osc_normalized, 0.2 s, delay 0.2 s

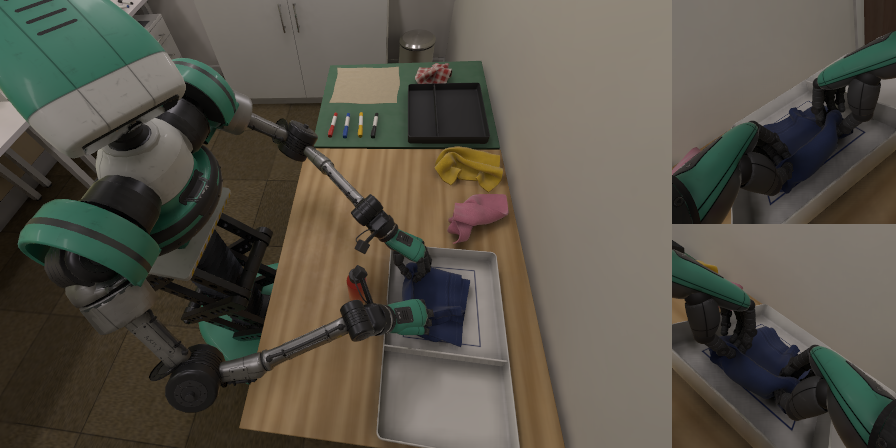R 601 -90 46, 10 26 -96, 95 28 17, 5, tips 16 41 122, 21 60 125, 4 62 124, -13 57 122, -27 59 109. L 593 11 47, 13 -26 -96, -98 14 -17, 1, tips 17 -44 121, 21 -59 124, 4 -59 124, -12 -65 121, -28 -58 109. Base. Camera 558 -395 876, -20 54 -82, 97 20 -10

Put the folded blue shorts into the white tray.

[0.000, 0.003, -0.002, 0.000, 0.008, 0.000, 1.00, 0.000, 0.000, 0.000, 0.000, 0.000, 0.000, 0.000, 0.000, 0.000, 0.000, 0.000, 0.000, 0.000, 0.000, 0.000, 0.000, 0.001, -0.004, 0.000, 0.000, 0.000, 1.00, 0.000, 0.000, 0.000, 0.000, 0.000, 0.000, 0.000, 0.000, 0.000, 0.000, 0.000, 0.000, 0.000, 0.000, 0.000, 0.000, 0.000, 0.000]
